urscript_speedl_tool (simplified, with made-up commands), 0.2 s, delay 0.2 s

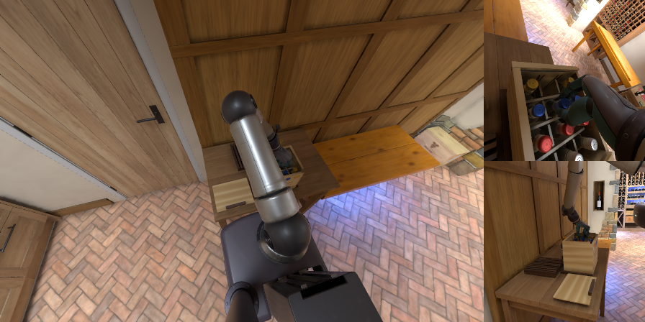R 227 794 508, 0 100 0, 90 0 -45, 15, tips 15 32 124, 24 62 126, 7 62 125, -10 43 56, -22 42 51. Base. Camera 992, 0 84 55, 100 0 0

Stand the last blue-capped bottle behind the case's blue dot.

speedl(in_tool([-0.003, 0.001, -0.001, 0.00, 0.00, 0.00]), a=5)
rq_move(255)
set_thumb([-0.001, -0.020, 0.012])
set_index([-0.002, 0.008, 0.004])
set_middle([0.000, 0.009, 0.006])
set_ring([0.000, 0.000, 0.000])
set_little([0.000, 0.000, 0.000])
set_base([0.000, 0.000, 0.00])
